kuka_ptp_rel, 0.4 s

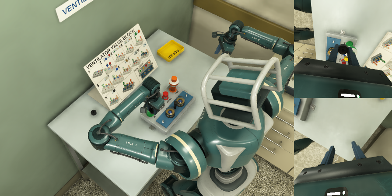R joints 100 79 -98 100 -79 80 -40, 439 -398 152, 13 21 -97, 86 -50 0, 53. L joints 91 42 -84 123 -86 92 6, 364 121 164, 2 -6 -100, 97 26 0, 29. Torso joints 408. Base. Camera -213 564 1299, 47 -33 -82, -59 -81 -1

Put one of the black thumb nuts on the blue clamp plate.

R: PTP_REL {A1 0.09, A2 0.06, A3 0.04, A4 0.25, A5 -0.07, A6 0.07, A7 0.21}
L: PTP_REL {A1 -4.08, A2 -8.40, A3 -4.95, A4 1.31, A5 -6.72, A6 -1.87, A7 9.85}
L: GRIP(18.8)
